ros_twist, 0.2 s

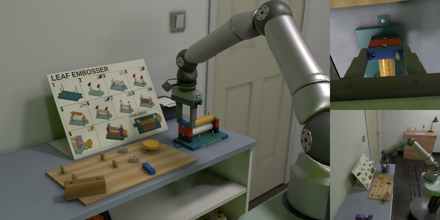R 634 -155 87, 0 0 -100, 100 0 0, 57. Base. Camera -312 778 576, 71 -63 -32, -66 -75 0

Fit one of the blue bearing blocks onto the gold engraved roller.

twist: {linear: {x: 0.000, y: 0.000, z: 0.000}, angular: {x: 0.00, y: 0.00, z: 0.00}}
gripper: {position: 0.073}
cmd_vel: {linear: {x: 0.000, y: 0.000}, angular: {z: 0.00}}
